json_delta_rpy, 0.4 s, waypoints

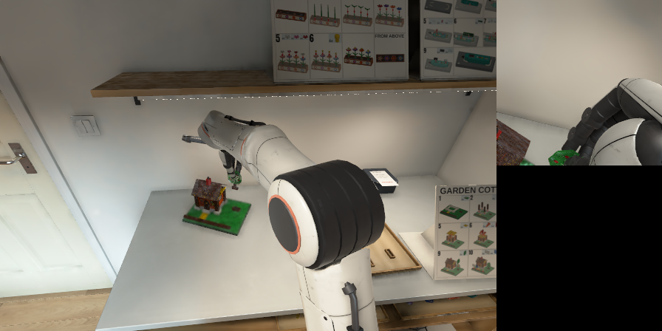R 749 141 210, 9 -3 -100, 92 -39 9, 0, tips 22 58 176, 34 76 178, 10 77 177, -14 60 79, -31 59 72. Base. Camera 31 149 705, 84 -7 -54, -9 -100 0

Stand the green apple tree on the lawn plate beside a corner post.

{"arm": {"position": {"x": -0.2, "y": -1.1, "z": -5.7}, "thumb": {"thumb_x": 4.0, "thumb_y": 27.0, "thumb_z": -11.0}, "index": {"index_x": -3.5, "index_y": -12.7, "index_z": -5.7}, "middle": {"middle_x": -1.6, "middle_y": -13.0, "middle_z": -6.7}, "ring": {"ring_x": -0.3, "ring_y": 0.4, "ring_z": -0.4}, "little": {"little_x": 0.6, "little_y": -0.1, "little_z": -0.1}}, "base": {"forward": 0.0, "left": -0.1, "turn_left": 0.0}}
